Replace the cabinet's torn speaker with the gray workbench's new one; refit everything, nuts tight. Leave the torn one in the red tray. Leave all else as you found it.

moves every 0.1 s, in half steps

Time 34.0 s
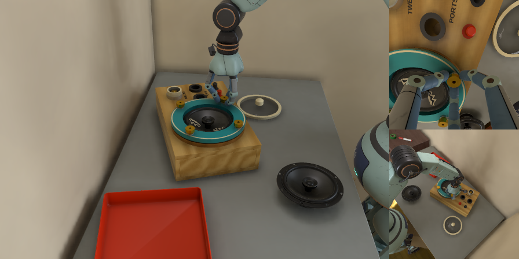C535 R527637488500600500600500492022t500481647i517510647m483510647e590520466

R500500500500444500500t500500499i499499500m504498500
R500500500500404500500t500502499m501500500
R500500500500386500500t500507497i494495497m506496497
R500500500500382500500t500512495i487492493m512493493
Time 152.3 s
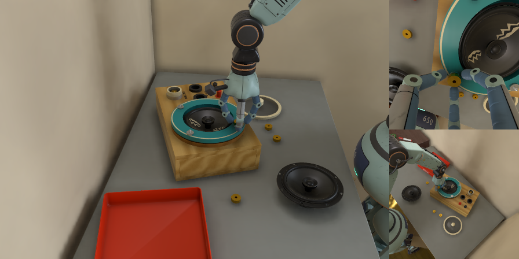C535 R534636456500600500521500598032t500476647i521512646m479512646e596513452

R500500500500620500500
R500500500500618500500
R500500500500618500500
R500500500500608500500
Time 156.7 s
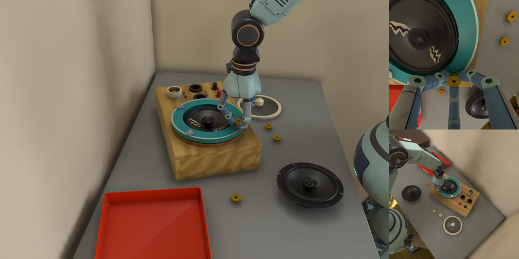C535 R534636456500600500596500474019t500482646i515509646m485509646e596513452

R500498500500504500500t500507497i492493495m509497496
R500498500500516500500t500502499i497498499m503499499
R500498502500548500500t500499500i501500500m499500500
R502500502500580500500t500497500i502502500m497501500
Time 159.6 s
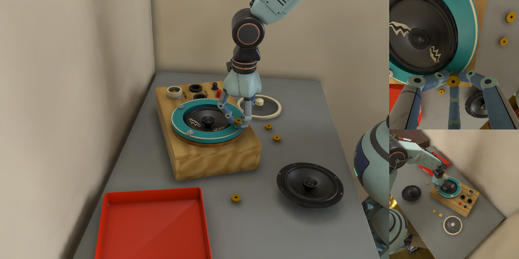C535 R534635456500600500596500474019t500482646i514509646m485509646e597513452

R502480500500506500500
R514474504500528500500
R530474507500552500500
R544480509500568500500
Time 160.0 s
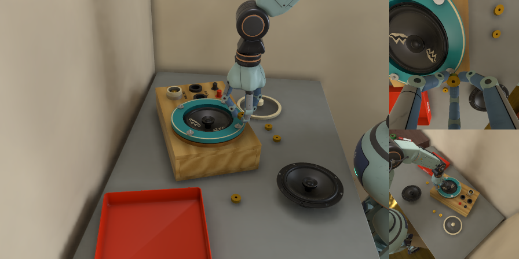C535 R537630457500600500589500454019t500482646i514509646m485509646e602510452

R554486511500576500500t500508496i492493495m508494496
R558492512500578498500t500510496i490492494m509494495
R556496513500576498500m510493495
R556504513500578498500
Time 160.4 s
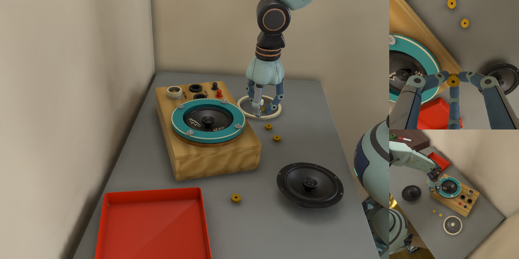C535 R550628459500600500549500413018t500482646i513509646m485509646e611505452

R556514513500580500500t500510495
R548526511500576500500
R542538509500578498500
R536546507500578498500
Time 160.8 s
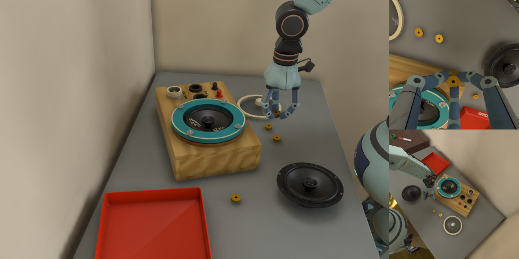C535 R561634462500600500491500400018t500482646i513509646m485509646e614504453

R532548507500578500500
R532548507500576500500
R532550507500578500500
R524552505500578500500
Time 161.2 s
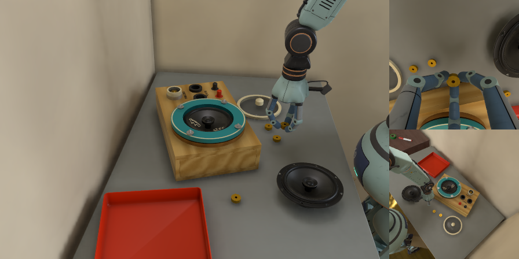C535 R568645463500600500436500423018t500482646i513509646m485509646e609506455

R516556504500578500500
R510558502500578500500
R508558500500576500500
R504554500500572500500
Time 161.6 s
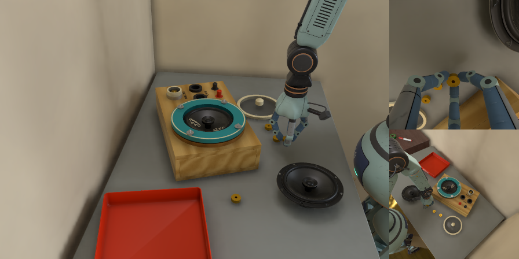C535 R570658464500600500404500472018t500482646i513509646m485509646e597513458

R502550500500566500500
R502538500500540500500
R502526500
Rt500509496i493493496m508494496
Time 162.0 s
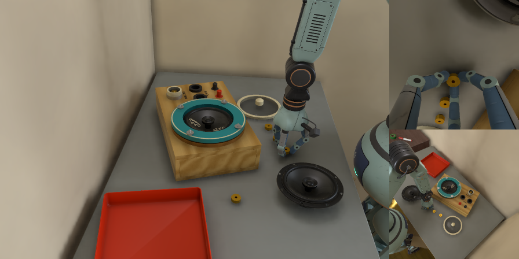C535 R571666464500600500400500503018t500482646i513509646m485509646e589519460

R500504500t501507497i495494497m506496497
R500500500
Rm506495497
R500502500
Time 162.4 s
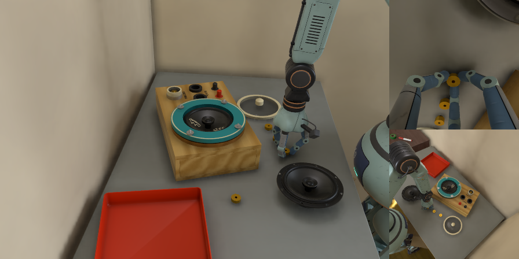C535 R571667464500600500400500503019t500482646i514509646m485509646e589520460

R500504500
R500500500t501508497i493494496
Rm507494496
Rt501509496
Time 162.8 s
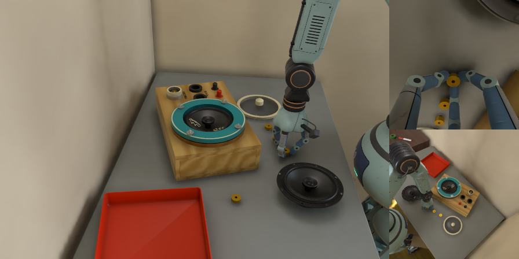C535 R571667464500600500400500503019t500482646i514509646m485509646e589520460

Rt501509496
Rt501509496
hold
Rt500506497i495496497m505496497
Rt500502499i498499499m501499499
Rt500499500i501501500m499501500
Rt500497500i503501500m497502500
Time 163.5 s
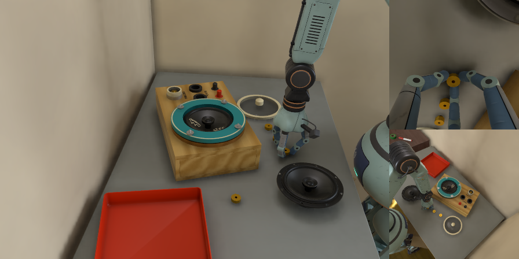C535 R571667464500600500400500503022t500480646i515510646m484510646e589520460

R500496500500498500500t500497500i503501500
R500482500500492500500
R498462500500486500500i503501500
R496436502500476500500m499500500
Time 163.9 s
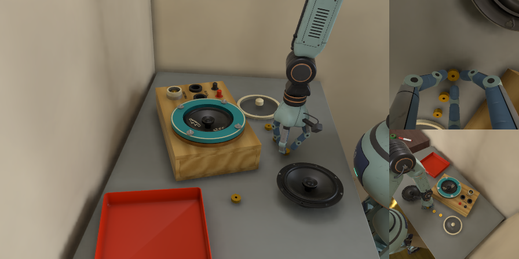C535 R570661464500600500400500494027t500478646i518511646m482511646e593516459

R490416506500468500500m499500501
R476408513500462500500m499500501
R463408521500460500500
R445410529500456498500m499500500
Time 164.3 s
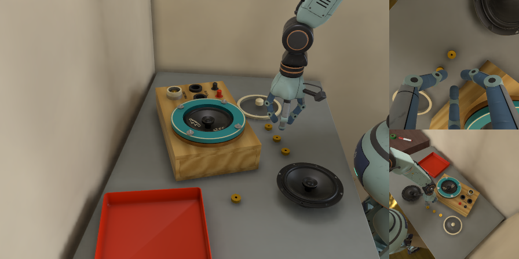C535 R564640467499600500406499466028t500478646i519511646m481511647e610506456

R433418536500456498500i501500500
R425434542500458500500
R419452546500458500500
R409478550502458500500
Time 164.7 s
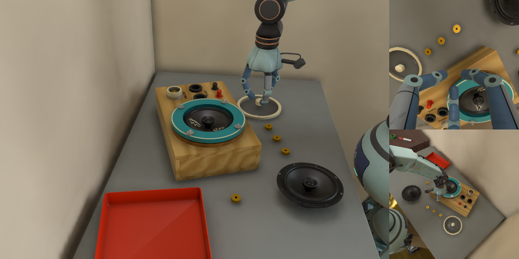C535 R548627477500600500422500437029t500478646i520511646m480511646e610506458

R403500553502458500500
R407512548500460500500
R423516542500466502500
R447514529500476502500
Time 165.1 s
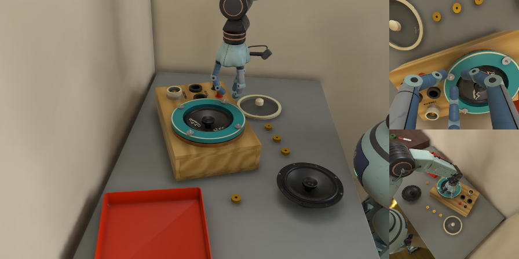C535 R530629487501600499443500418029t500478646i520511646m480511647e596515464

R468510519500484502500
R484504508
hold
hold
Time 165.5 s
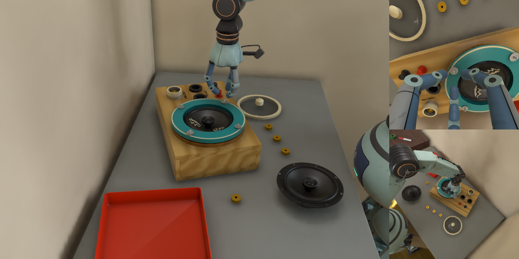C535 R526630488500600499447500415029t500478646i520511646m480511647e593517465

hold
Rt500496502i503502502m497502502
Rt500480505i516510505m484510505
Rt500462505i534520504m466520504
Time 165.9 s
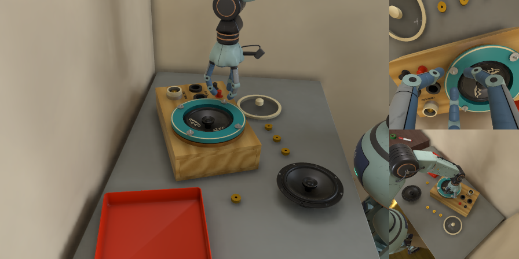C535 R526630488500600500447500415052t500465650i529517650m471517650e593517465

Rt500453500i543525499m457525499
Rt500461495i536520495m464520495
Rt500476495
Rt500490497
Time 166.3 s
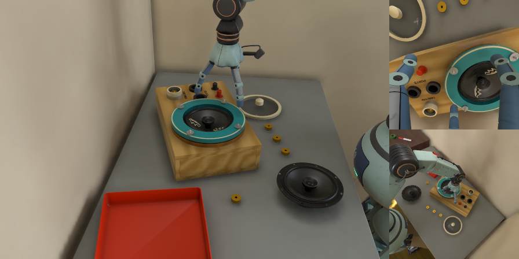C535 R526630488500600500447500415142t500418647i570540647m431540647e593517465

Ri503502499
Rt500501500i499500500m500500499
R500502500t500513500i490495500m510495500
R500506500m510494500
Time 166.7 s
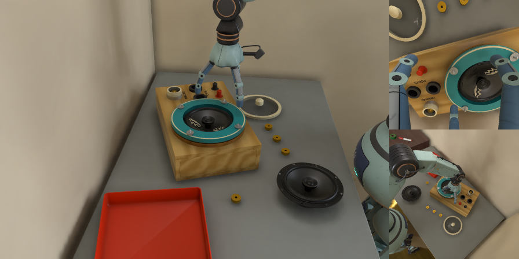C535 R526630488500600500447500415133t500426648i564537647m435537647e593517465

R500508500t500510499i491495499m510495499
R500506500t500506499i491495499m509495499
R500506500t500505500i490494500m510494500
R500506500t500505500i490494500m511494500
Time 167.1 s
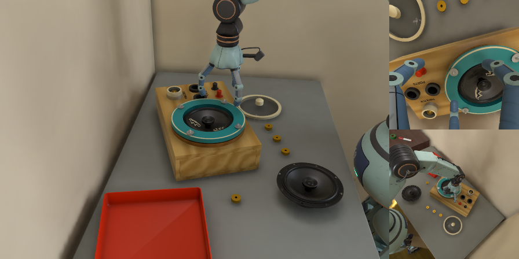C535 R526632488500600500447500415109t500435647i553531647m447530646e592518465

R500508500t500506500i489494500m511494500
R500508500t500508500i490494500m511494500
R502506500t500508500i490494500m511494499
R502506500t500509499i490494495m510494494
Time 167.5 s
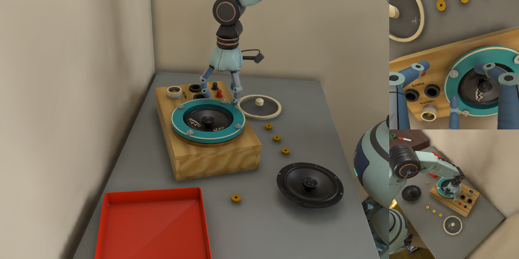C535 R527633488500600500447500415083t500444647i541523646m461523646e592518466

R500506500t500509499i490494491m510494490
R500506500t500509500i488493487m511493488
R500506500t500512496i490494491m510494492
R500506500t500512492i490494495m510494496
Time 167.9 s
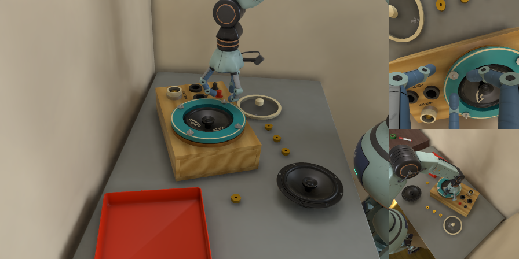C535 R527635488500600500447500415052t500458644i526515634m474515634e591519466

R500506500t500512489i491495498m508495498
R500506500t500512490i495497499m505497499
R500508500t500510494i496498500
R500508500t500507497i498499500m501499500
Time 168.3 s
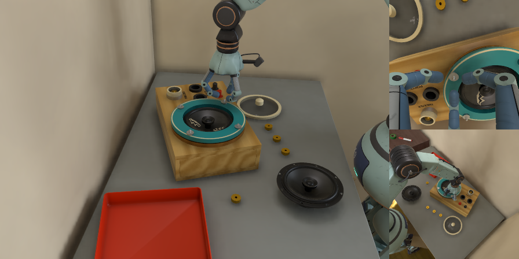C535 R527636488500600500447500415032t500472633i519511633m480511632e590520466

R500506500t500505499
R500506500t500504500
R500506500t500498500i499499499m502499499
R500506500t500499499i496498498m505498498
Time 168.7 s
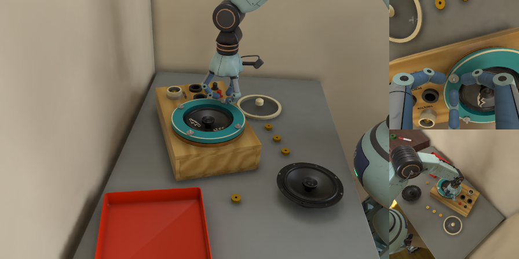C535 R527637488500600500447500415029t500475632i518510632m482510632e590520466

R500506500t500501500i499500500m500501500
R500506500t500504499i498499499m502499499
R500506500t500506499i496497498m504497498
R500506500t500502501i502501501m498501501
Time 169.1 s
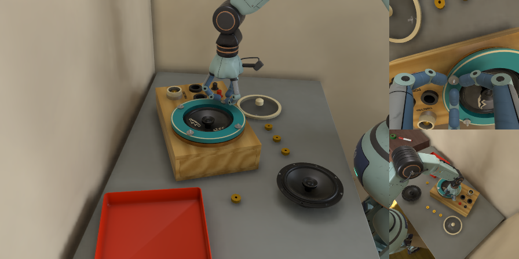C535 R527639488500600500447500415021t500479631i515508631m485508631e589521467

R500506500
hold
hold
hold
R500502500
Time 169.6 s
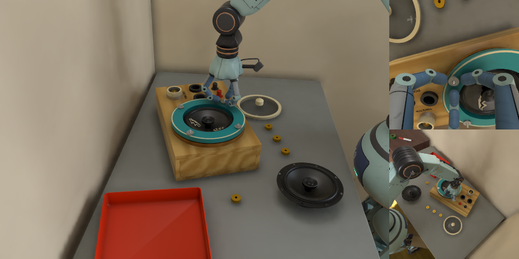C535 R527640488500600500447500415027t500479633i518510633m481511632e589521467

R500504500
R500508500
R500508500
R500508500
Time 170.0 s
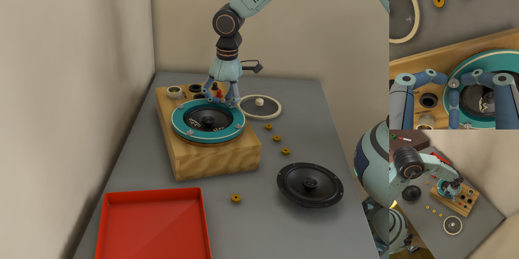C535 R527641488500600500447500415027t500479633i518510633m481511632e588522467

R500508500
R500500500
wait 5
Rt500504500i497499500m503498500
Rt500505500i496498500m504498500
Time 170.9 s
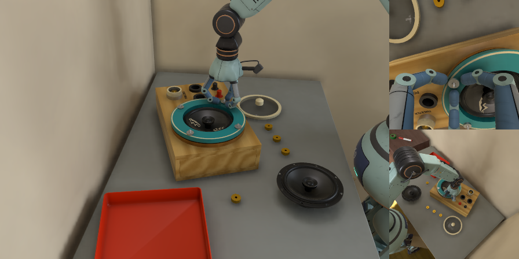C535 R527641488500600500447500415026t500479633i518510632m482511632e588522467

Rt500505500i496498500m504498500
Rt500504500i496497500m504498500
Rt500499499i496497500m504498500
Ri496497500m504498500
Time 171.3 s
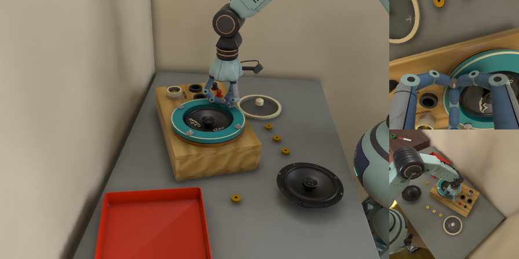C535 R527641488500600500447500415016t500484633i513507632m486508632e588522467

Rt500500499i499500500m500499500
R500502500t500504499i497499498m503499498
Rt500505499i496499497m504498497
hold
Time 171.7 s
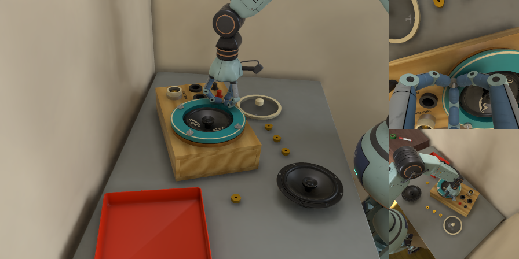C535 R527641488500600500447500415014t500485632i512507632m487507632e588522467

hold
R500504500i496498497
hold
hold
R500490500t500503498i495498497m505497497
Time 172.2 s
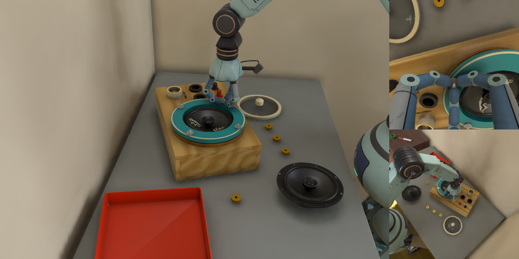C535 R527641488500600500447500415014t500485632i512507632m487508632e588522467

R500480500
R500472502
R504468506
R515474524
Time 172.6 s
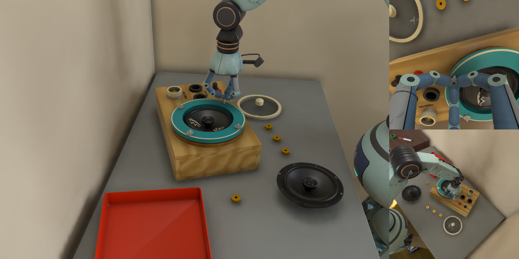C535 R527635489500600500447500415013t500485632i512507632m487507632e591519466

R525488541
R525514541
R519536530
R508552514
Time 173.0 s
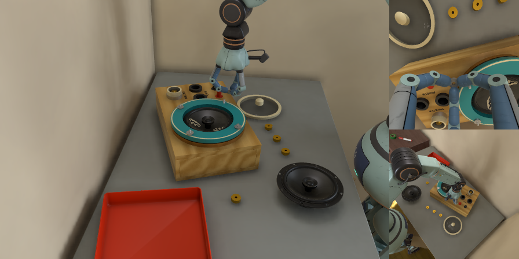C535 R532638497500600499447499415013t500485632i512507632m487507632e592519470

R502556506502500500500
R500548502
R500530500
R502514498
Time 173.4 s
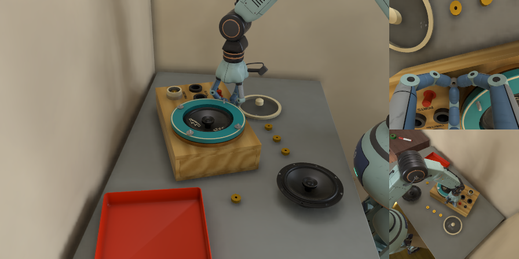C535 R532647497500600500447500415013t500485632i512507632m487507632e587524472

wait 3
R500500500
hold
hold
Rt500504497i495497497
R500502500t500503498i497498498m503499498
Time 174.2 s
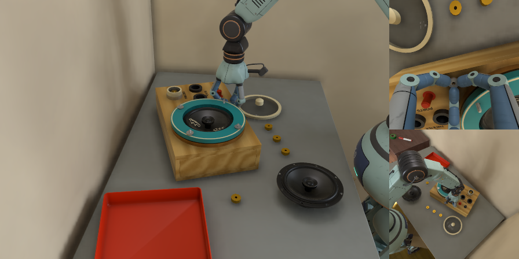C535 R532647497500600500447500415013t500485632i512507632m487507632e588524472

Rt500501500i499500500m501500500
R500504500t500498500i501501500m499501500
R500504500500502500500t500496500i503502500m496502500
R500498500t500493500i506504500m494503500
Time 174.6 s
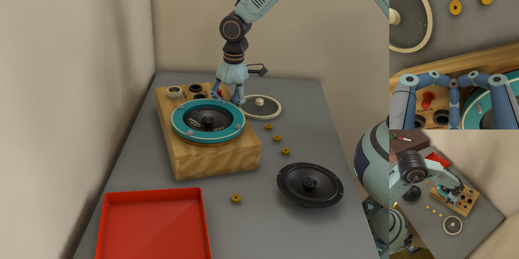C535 R532648497500600500446500416016t500483632i513508632m486508632e587524472

R500482500500500500500i506504501m495503501
R498462500500500500500t500497501
R496442498500506500500i502501501
R488436494500514500500i501500500
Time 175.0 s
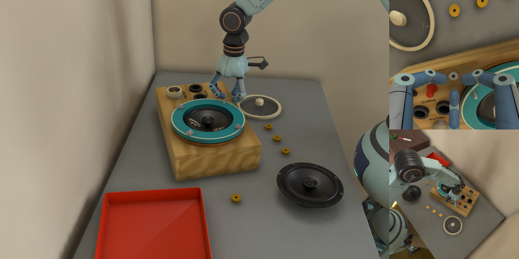C535 R532640497500600500444500417028t500478633i519511633m481511633e591520471

R472448489500518500500
R453468481500520498500
R429482470500526500500
R411490460500532500500
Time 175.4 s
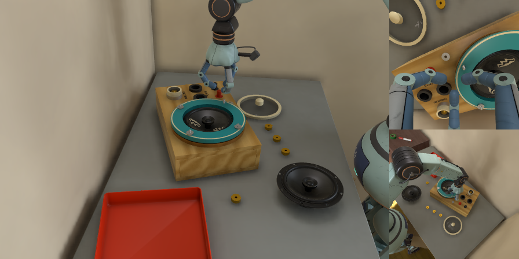C535 R522632493500600501431500427028t500478633i519511632m481511633e589521468

R405498458498532500500
R407506458498532502500
R415510462500530502500
R431512470500524500500
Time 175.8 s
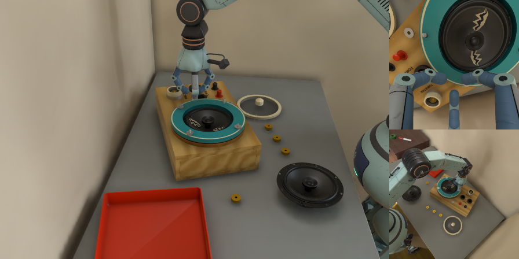C535 R502632484500600500416500446028t500478633i519511632m481511633e577532465

R453512479500516500500
R472510489500510502500
hold
R498502500
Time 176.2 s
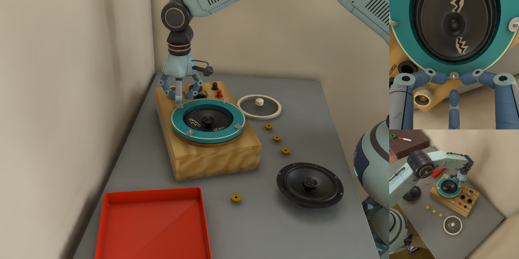C535 R494634481500600500412500453028t500478633i519511632m481511633e572538464

hold
hold
R500514500t500501500
R500528500
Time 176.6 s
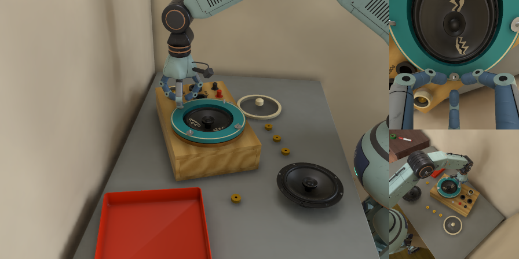C535 R494636481500600500412500453028t500478633i519511632m481511633e572538464

R500530500
R500524500
R500516500
R500510500
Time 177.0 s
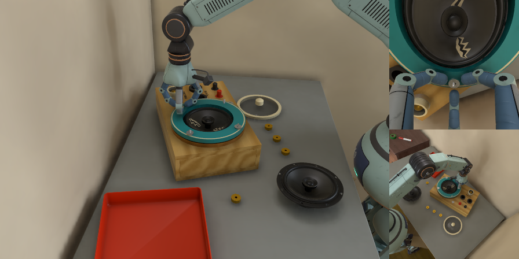C535 R494641481500600500412500453027t500479633i519511632m481511633e570540464

hold
hold
Rt500504500i496498500m504497500
hold
Rt500504500m504497500
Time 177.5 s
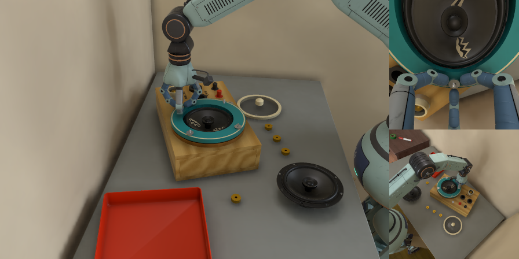C535 R494641481500600500412500453021t500482632i516510632m484509633e570541464

Rt500503501i496498501m505498500
Rt500503501m501500500
Rt500503500i496498500m500500499
Rt500499500i496497500
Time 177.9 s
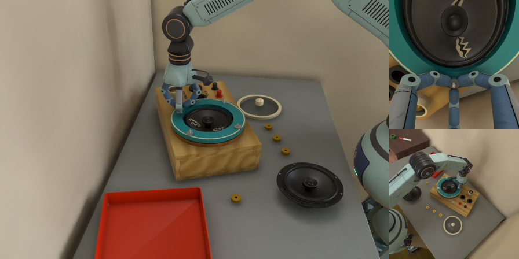C535 R494641481500600500412500453016t500485633i513508633m485509633e570541464

Rt500500499i499499499m504498498
Rt500502498i497498497m507496496
Rt500503498m507496497
Rm505497498
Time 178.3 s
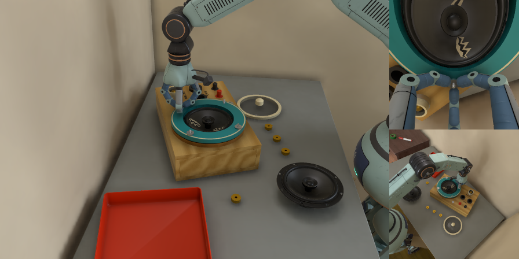C535 R494641481500600500412500453014t500485632i512507631m486508632e570541464

Ri498498499
hold
hold
R500490500
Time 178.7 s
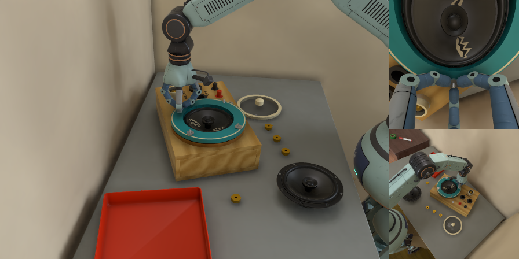C535 R494641481500600500412500453014t500485632i512507632m486508633e570541464

R502478500
R500468500t500503499i497497498m504497497
R494468504t500504498i496497497
R474478517
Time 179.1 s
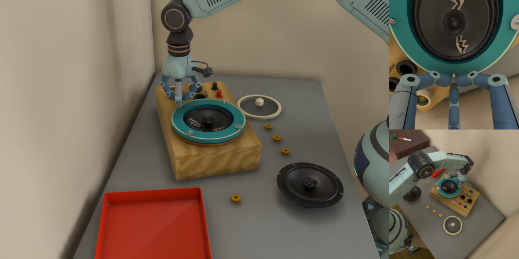C535 R493634482500600500412500453013t500485632i512507632m487508633e571539464

R459492527
R461516525m504496497
R470536519
R484552510
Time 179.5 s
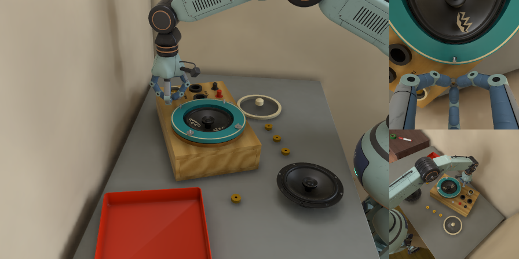C535 R486639487500600500412500453013t500485632i512507632m487507633e566549467

R496556502m505496497
R500546500
R500530500i496496497
R500514500
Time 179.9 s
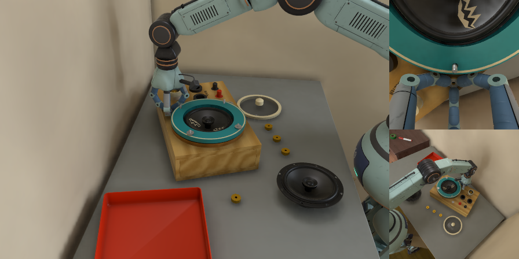C535 R485647487500600500412500453013t500485632i512507632m487507633e564554467

hold
hold
R500500500
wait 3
R500504500t500503498i497498498m503497498
R500506500500502500500t500501500i499500500m501500500
